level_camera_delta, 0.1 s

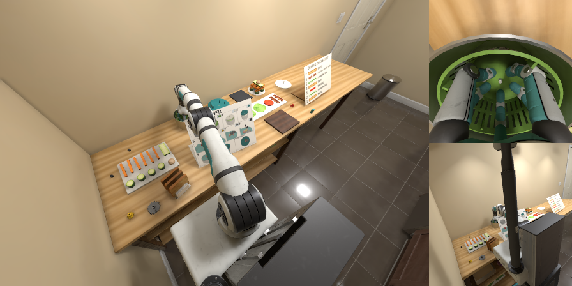R -206 782 827, -2 100 2, -60 0 -80, 38, tips 0 -26 146, 27 -9 147, 16 22 147, -16 22 147, -27 -9 147. Base. Camera 1662, 0 79 62, 100 0 0

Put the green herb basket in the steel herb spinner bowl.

R500500500500500500474t500512495i483506492m489485492r511485492l516505492 B500500500
